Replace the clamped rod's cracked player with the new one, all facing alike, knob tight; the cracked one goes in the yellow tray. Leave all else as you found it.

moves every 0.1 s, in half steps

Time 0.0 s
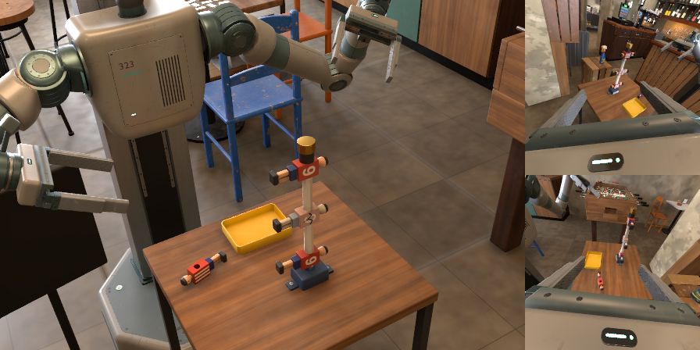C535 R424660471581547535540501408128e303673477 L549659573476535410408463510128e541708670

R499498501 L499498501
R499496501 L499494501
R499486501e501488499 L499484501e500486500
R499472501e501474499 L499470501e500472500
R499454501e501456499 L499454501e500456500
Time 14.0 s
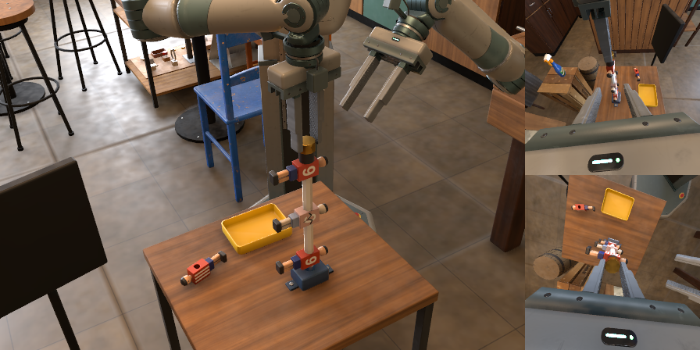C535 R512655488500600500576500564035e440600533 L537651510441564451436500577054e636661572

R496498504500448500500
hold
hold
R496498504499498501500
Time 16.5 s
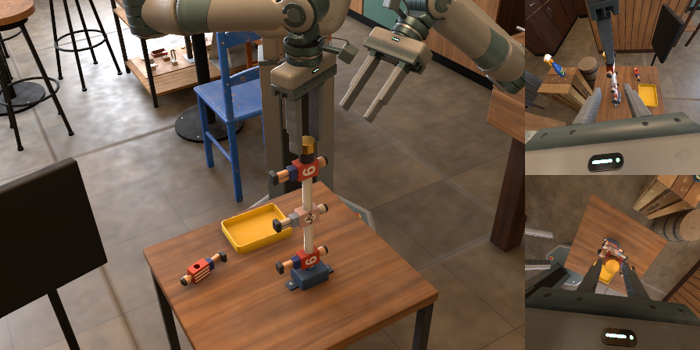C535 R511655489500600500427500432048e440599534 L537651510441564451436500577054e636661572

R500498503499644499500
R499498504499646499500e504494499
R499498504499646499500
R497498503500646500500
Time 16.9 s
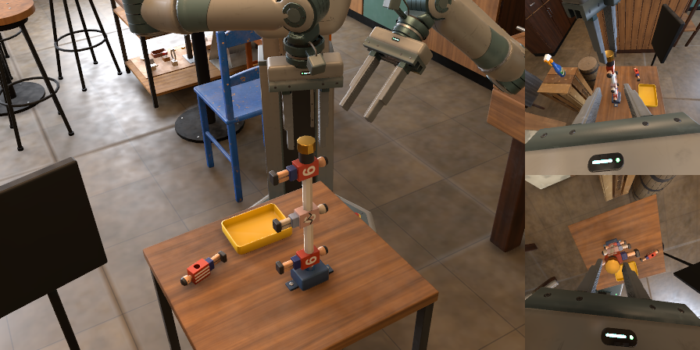C535 R511655489500600500400500507048e440598534 L537651510441564451436500577054e636661572

R497500503500644500500
R497500503500644500500
R499498501500644500500
R497498503500644500500
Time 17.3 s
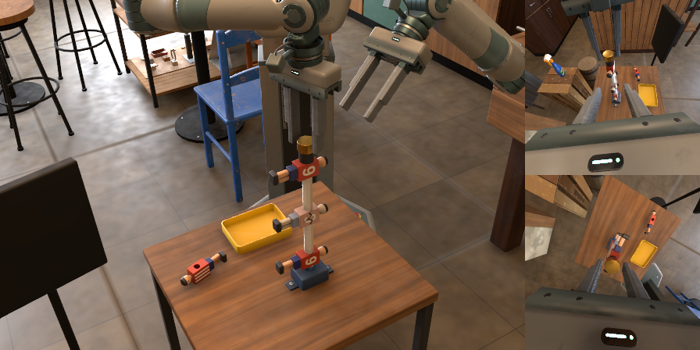C535 R511655489500600500436500577048e440597534 L537651510441564451436500577054e636661572

R497498503500642500500
R497498503500630500500
R499498501500610500500
R499498501500572500500
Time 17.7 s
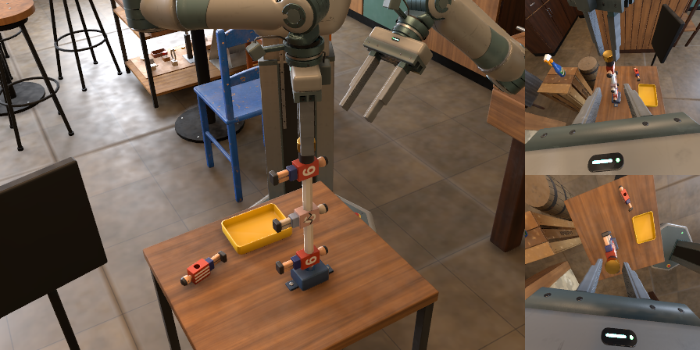C535 R511655489500600500504500600048e440596534 L537651510441564451436500577054e636661572

R500498503500538500500
hold
R499498504
hold
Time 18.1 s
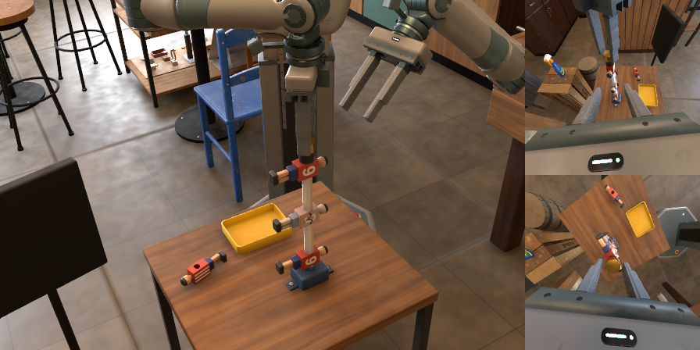C535 R511655489500600500521500598048e440596534 L537651510441564451436500577054e636661572

hold
R497498503499470499460
R497498503500440500460
R497498503500402500461
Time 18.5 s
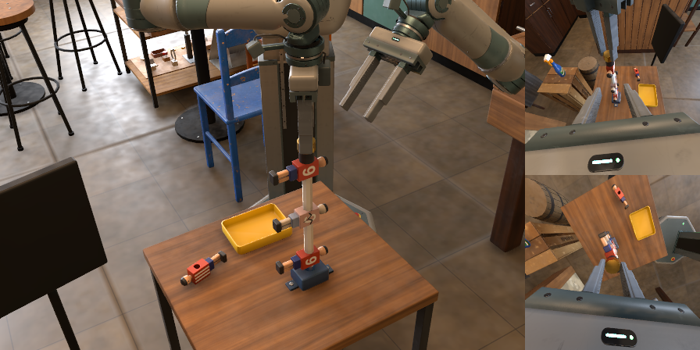C535 R511655489500600500502500600035e439596534 L537651510441564451436500577054e636661572

R497498503500378500500
R497498503500364500500
R497498503500358500500
R497498503500356500500
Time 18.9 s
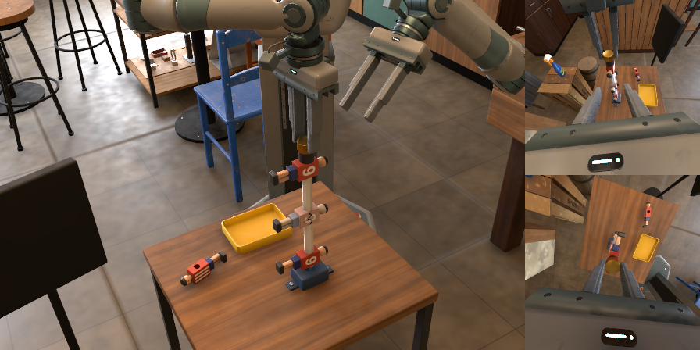C535 R511655489500600500434500575035e440597534 L537651510441564451436500577054e636661572

R497498503500354500500
R497498503500354500500
R497498503500354500500
R497498503500356500500
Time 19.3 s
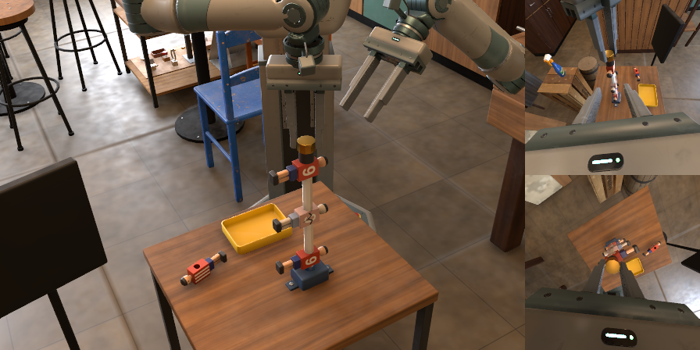C535 R511655489500600500400500504035e440598534 L537651510441564451436500577054e636661572

R497498503500356500500
R497498503500356500500
R497498503500354500500
R497498503500354500500
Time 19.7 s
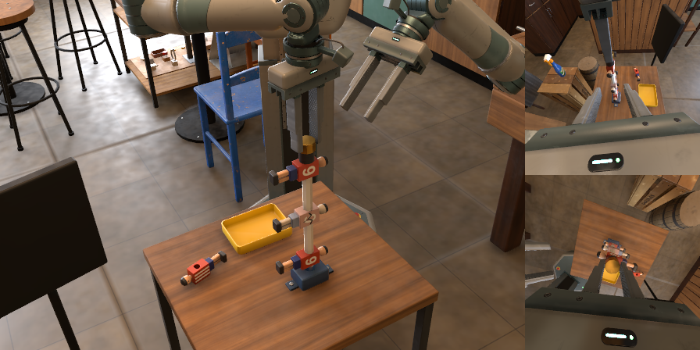C535 R511655489500600500428500431035e440599534 L537651510441564451436500577054e636661572

R497498503500354500500
R497498503500354500500
R497498503500354500500
R497498503500356500500
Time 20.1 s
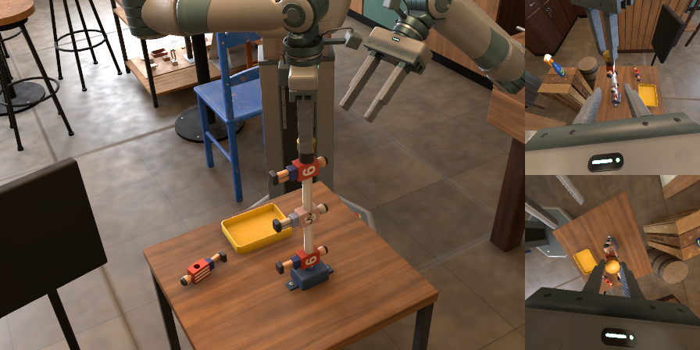C535 R511655489500600500501500400035e440599534 L537651510441564451436500577054e636661572

R497498503500356500500
R497498503500356500500
R497498503499354501500
R497498503499354501500
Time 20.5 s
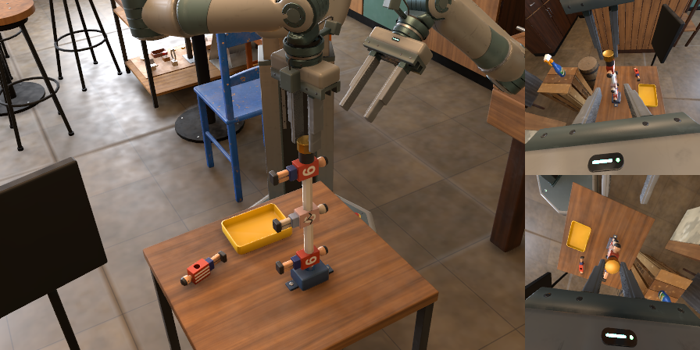C535 R511655489500600500573500431035e440600534 L537651510441564451436500577054e636661572

R496498504500354500500
R496498504500354500500
R496498504500356500500
R496498504500356500500
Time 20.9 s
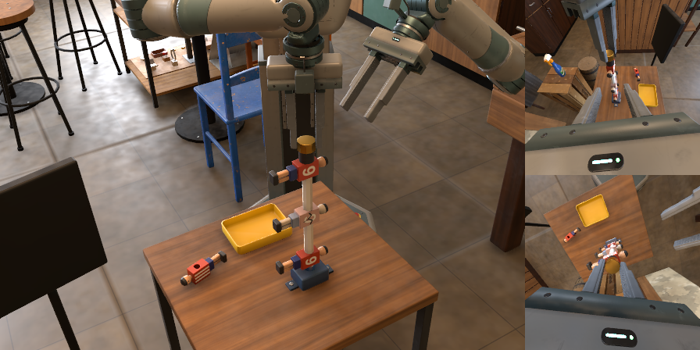C535 R511655489500600500600500505035e440600533 L537651510441564451436500577054e636661572

R496498504500358500500
R496498504500370500500
R496498504500390500500
R496498504500428500500
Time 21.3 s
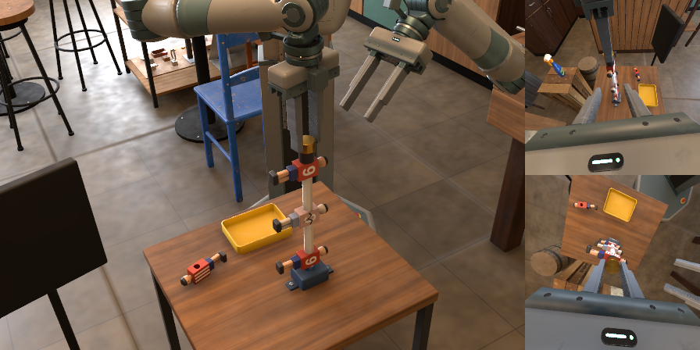C535 R511655489500600500573500568035e439601533 L537651510441564451436500577054e636661572

R496498504500462500500
hold
hold
hold
hold
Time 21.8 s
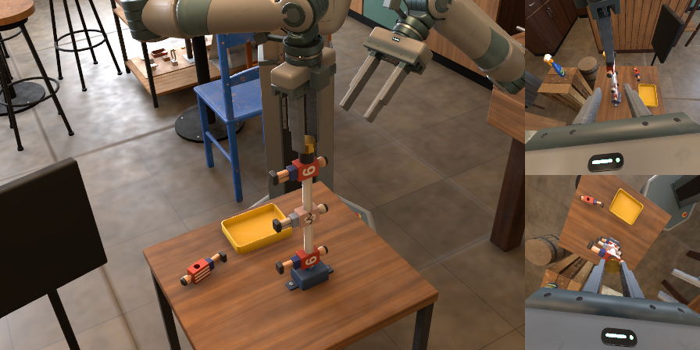C535 R511655489500600500565500576035e439601533 L537651510441564451436500577054e636661572

R496498504500530500513
R496498504500562500500
R499498504500598500500
R500498503500622500500
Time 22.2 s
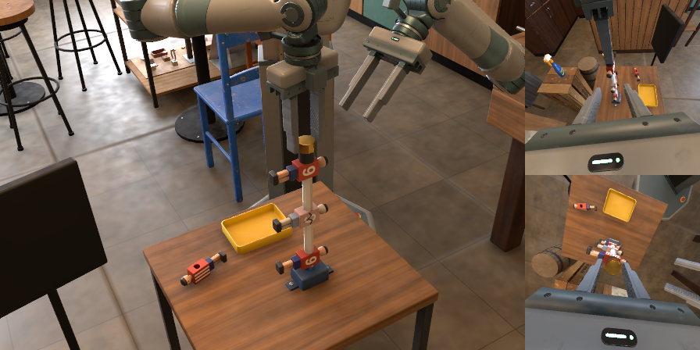C535 R511655489500600500583500556048e439601534 L537651510441564451436500577054e636661572

R500498503500636500500
R499498501500642500500
R499498501500644500500
R499498501500644500500
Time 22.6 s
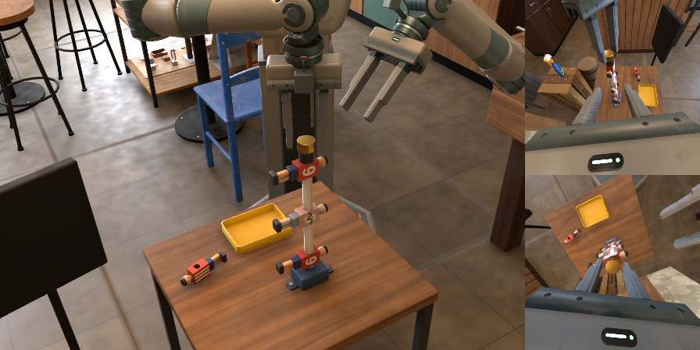C535 R511655489500600500599500483048e440600533 L537651510441564451436500577054e636661572

R499498504500646500500
R499498504499646499500
R497498503499646499500
R497496503499644499500
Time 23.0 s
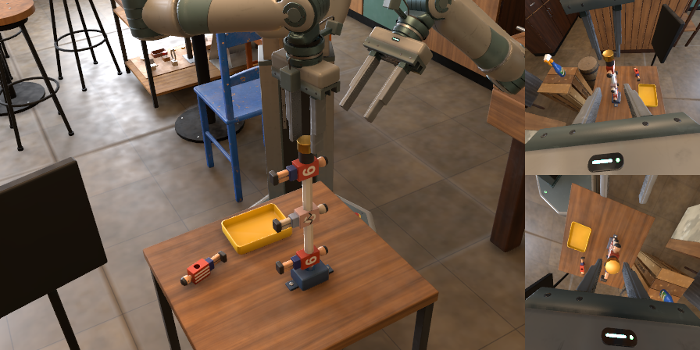C535 R511655489500600500555500417048e440600534 L537651510441564451436500577054e636661572

R497496503500644500500
R497498503500644500500
R499498501500644500500
R499498501499646499500
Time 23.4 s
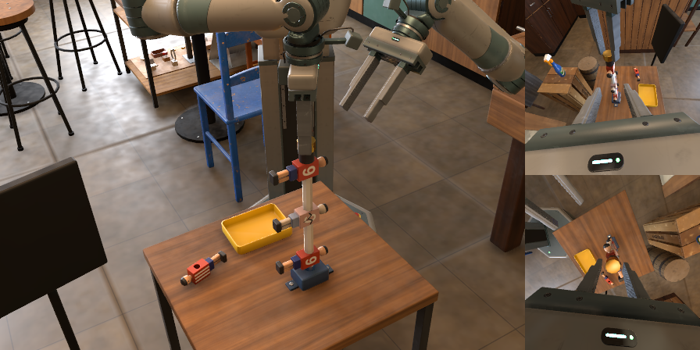C535 R511655489500600500479500402048e440599534 L537651510441564451436500577054e636661572

R499498501499646499500
R497498503499646499500
R497498503500644500500e506492500
R497498503500644500500
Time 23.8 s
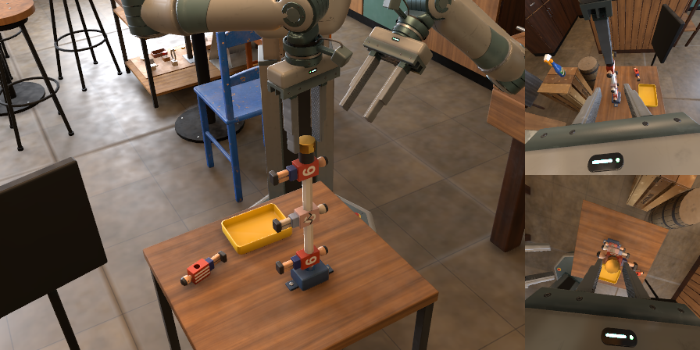C535 R511655489500600500414500448048e439599534 L537651510441564451436500577054e636661572

R499498504500644500500
R499498504500644500500
R497498503500644500500
R499498501500646500500
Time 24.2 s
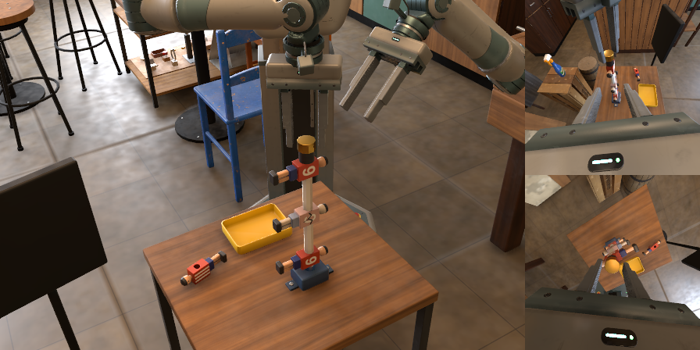C535 R511655489500600500403500526048e439597534 L537651510441564451436500577054e636661572

R499498501499646499500
R499498501499646499500
R497498503500644500500
R497498503500642500500
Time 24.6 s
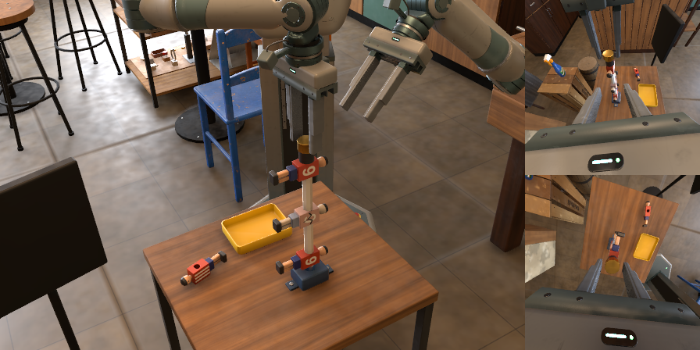C535 R511655489500600500452500588048e439596534 L537651510441564451436500577054e636661572

R499498504500628500500
R499498504500610500500
R499498504500572500500
R497498503500538500500
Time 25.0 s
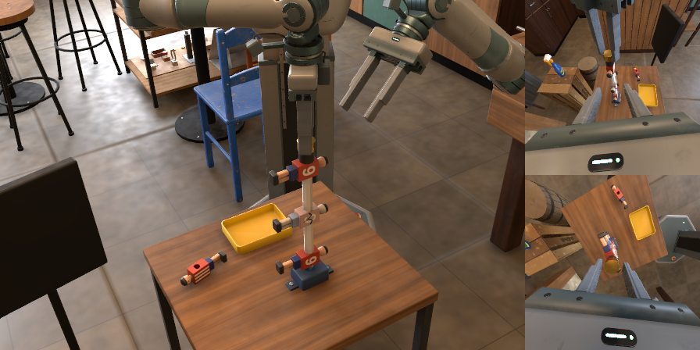C535 R511655489500600500515500599048e439595534 L537651510441564451436500577054e636661572

hold
hold
hold
R499498501500500500500
hold
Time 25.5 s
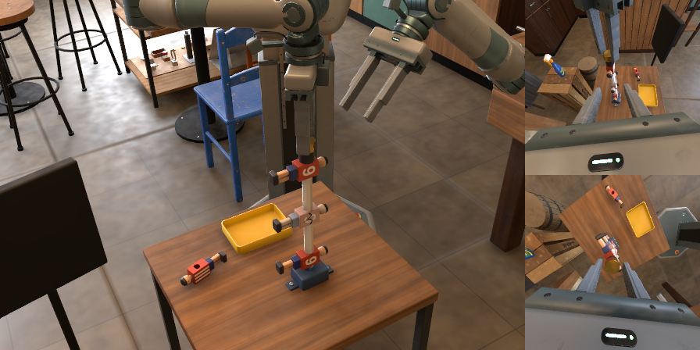C535 R511655489500600500521500598048e439595534 L537651510441564451436500577054e636661572

hold
R499498504500470500460
R499498504500440500460
R499498504500402500465
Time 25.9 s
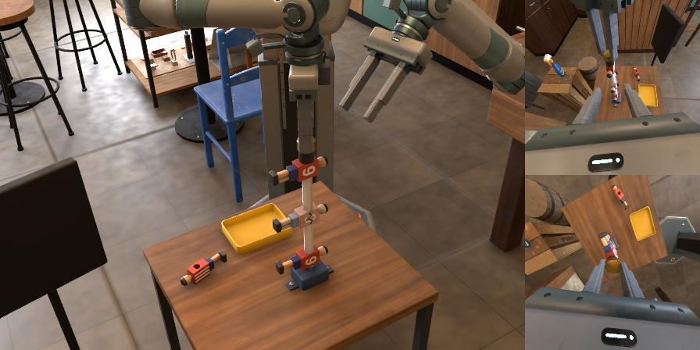C535 R511655489500600500502500600035e439595534 L537651510441564451436500577054e636661572

R499498504500378500500
R499498504500364500500
R499498504500358500500
R499498504500356500500
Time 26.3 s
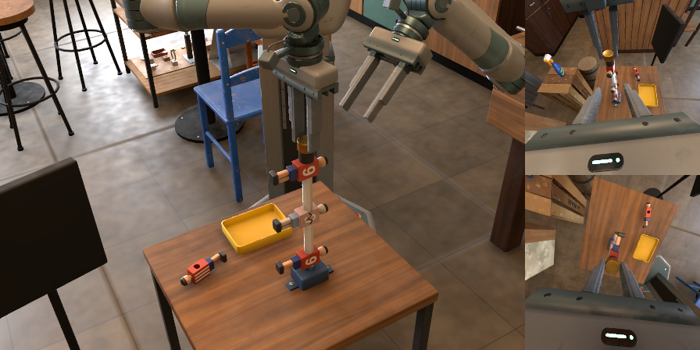C535 R511655489500600500434500575035e439596534 L537651510441564451436500577054e636661572

R497498506500354500500
R497498506500354500500
R497498506500354500500
R497498506501354501500
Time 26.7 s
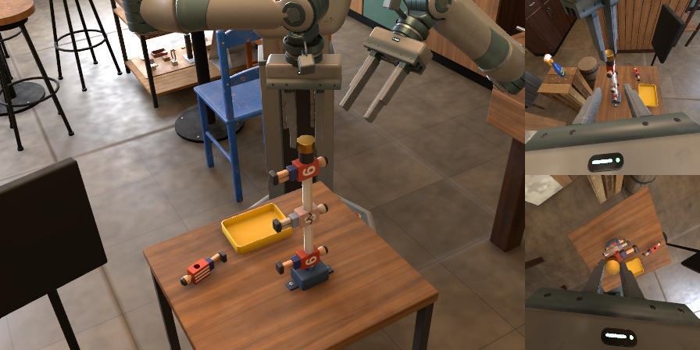C535 R511655489500600499400500504035e439597534 L537651510441564451436500577054e636661572

R497498506501354501500
R497498506501356501500
R497498506501356501500
R497498506500356500500
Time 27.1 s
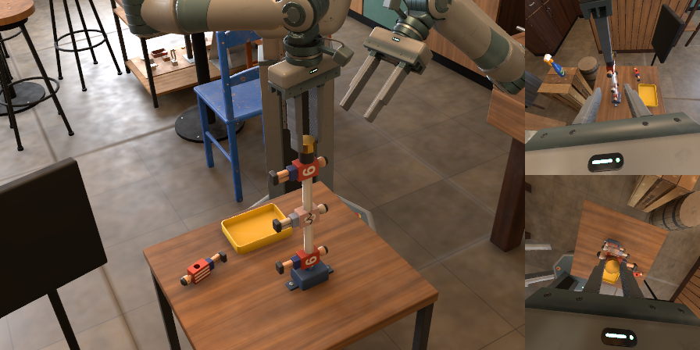C535 R512655489500600500428500431035e439598534 L537651510441564451436500577054e636661572

R496498504500354500500
R496498504500354500500
R496498504499354501500
R496498504499356501500
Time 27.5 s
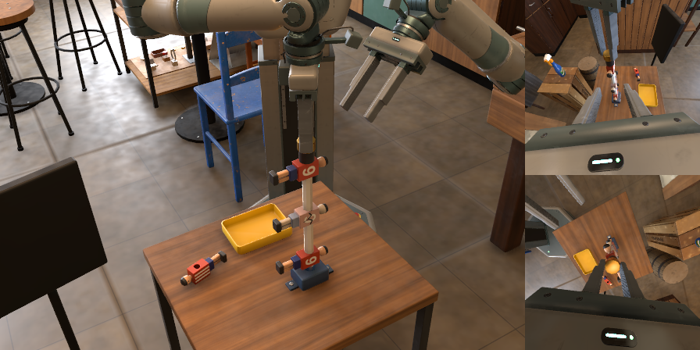C535 R512654489500600500501500400035e440599534 L537651510441564451436500577054e636661572

R496498504499356501500 L497498503
R496498504500356500500
R496498504500354500500
R496498504500354500500
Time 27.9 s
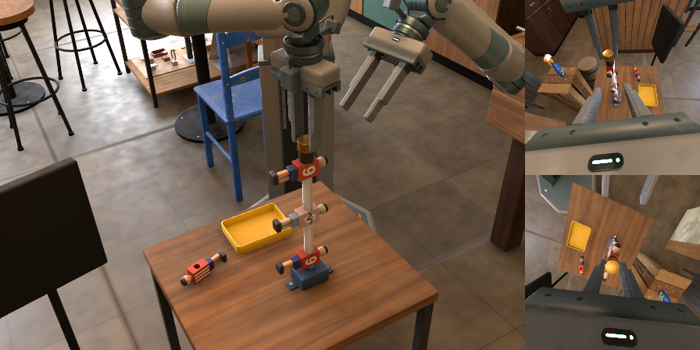C535 R512654489500600500573500431035e440600534 L537651510441564451436500577054e636661572

R496498504500354500500
R496498504500356500500
R496498504500356500500
R497498503499356501500
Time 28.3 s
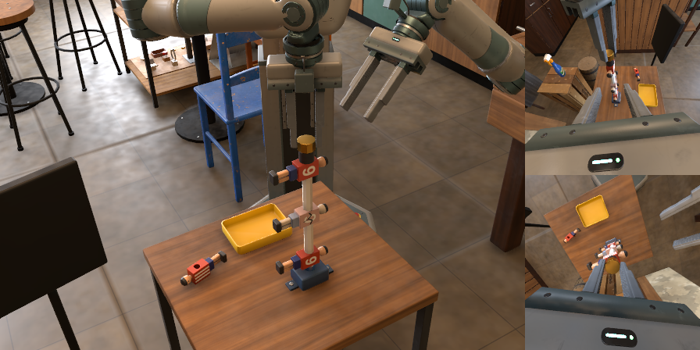C535 R511654489500600500600500505035e440600534 L537651510441564451436500577054e636661572

R497498503499358501500
R497498503500370500500
R497498503500390500500
R497498503500426500500
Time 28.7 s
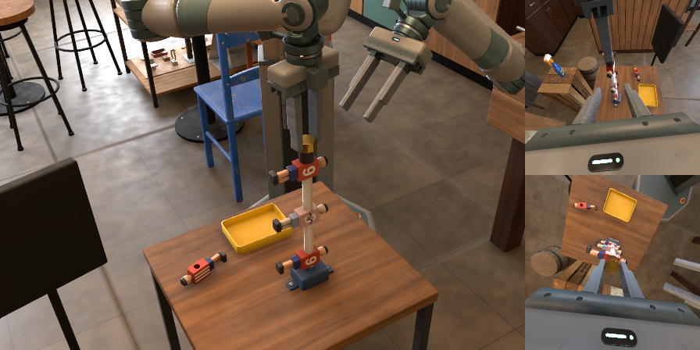C535 R511654489500600500573500568035e440601533 L537651510441564451436500577054e636661572

hold
hold
hold
hold
hold
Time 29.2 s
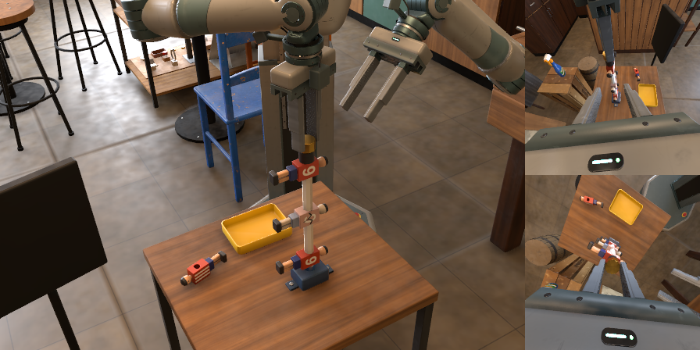C535 R511654489500600500565500576035e440601533 L537651510441564451436500577054e636661572

R497498503499528501513
R497498503499560501500
R497498503500598500500
R499496504500622500500
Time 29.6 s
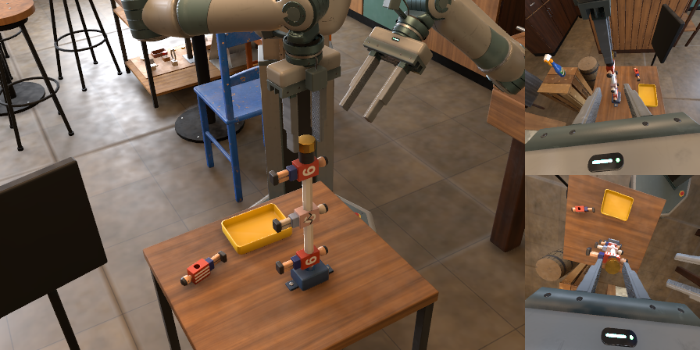C535 R511654489500600500587500549048e440600533 L537651510441564451436500577054e636661572

R499496504500636500500
R499498501500642500500
R499498501499644499500
R499498501499646499500
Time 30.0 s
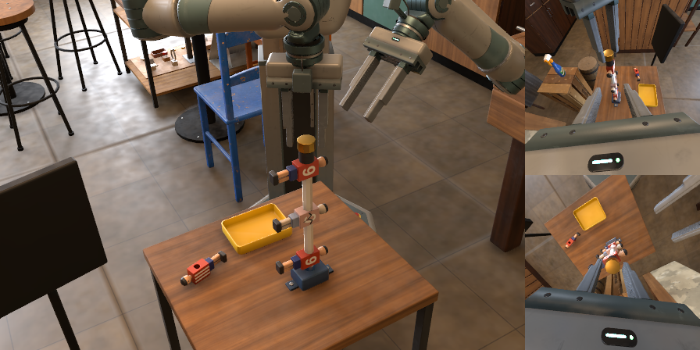C535 R511654489500600500596500473048e440600534 L537651510441564451436500577054e636661572

R497498503499646499500
R497498503500646500500
R497498503500644500500
R497498503500644500500
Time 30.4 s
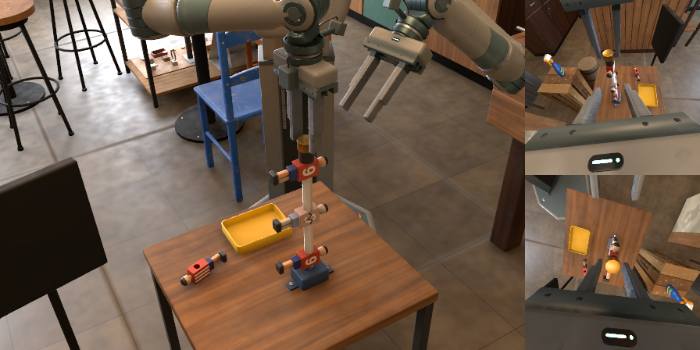C535 R511654489499600500547500412048e440600534 L537651510441564451436500577054e636661572

R497498503499644499500
R497498503499646499500
R497498503499646499500
R499498504500646500500
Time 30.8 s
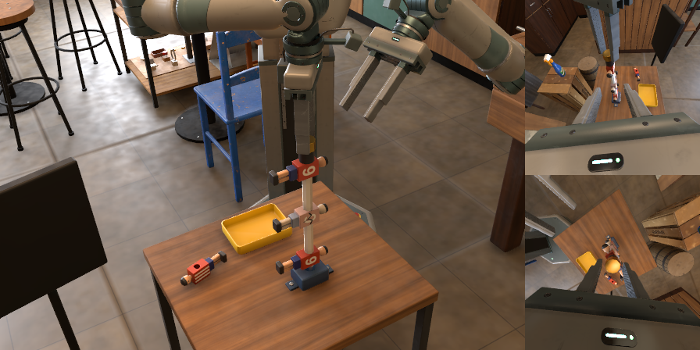C535 R511654489500600500468500405048e440599534 L537651510441564451436500577054e636661572

R500498503500644500500
R500498503500644500500
R499498501499644499500
R497498503499644499500e499492501
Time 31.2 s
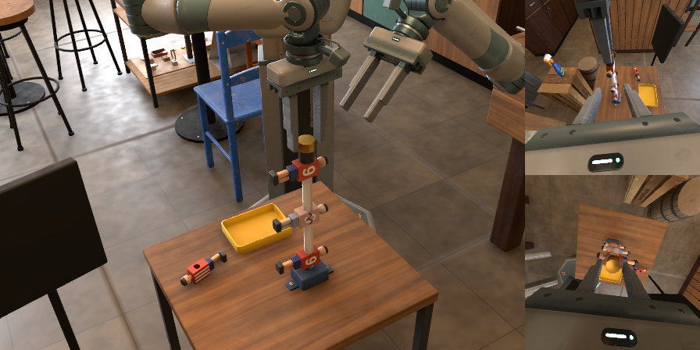C535 R511654489500600500410500457048e440599534 L537651510441564451436500577054e636661572

R497498503499644499500
R497498503500644500500
R497498503500646500500
R497498503500646500500
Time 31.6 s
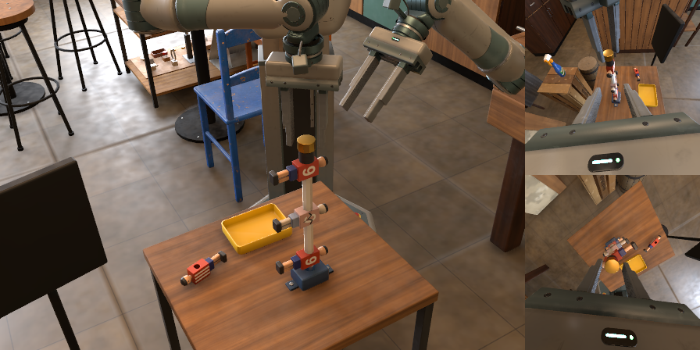C535 R511654489500600500407500536048e439597534 L537651510441564451436500577054e636662572

R499498501500646500500
R497498503500644500500
R497498503500644500500
R499498504500642500500
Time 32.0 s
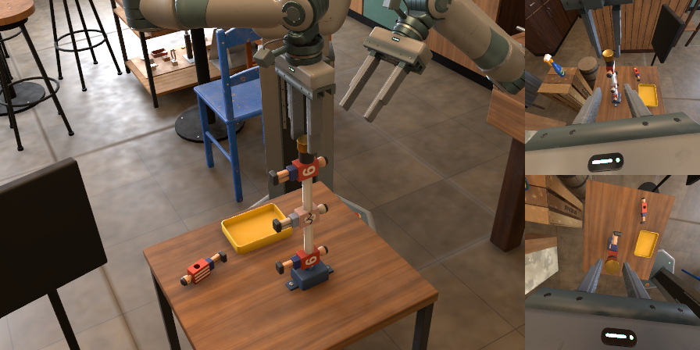C535 R511654489500600500461500592048e439596534 L537651510441564451436500577054e636661572

R499498504500630500500
R500498503500610500500
R499498501500572500500
R499498501500538500500
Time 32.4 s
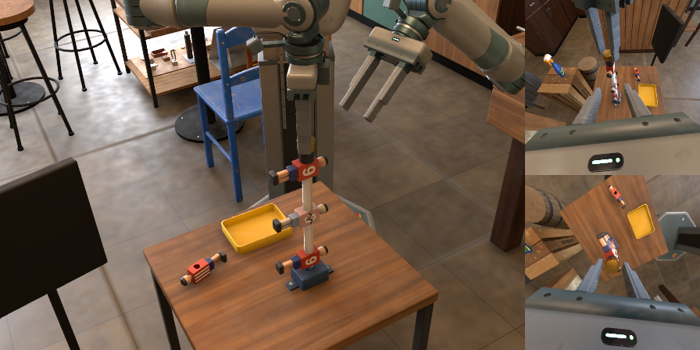C535 R511654489500600500517500598048e440595534 L537651510441564451436500577054e636662572

hold
hold
hold
hold
R497498503499470499460
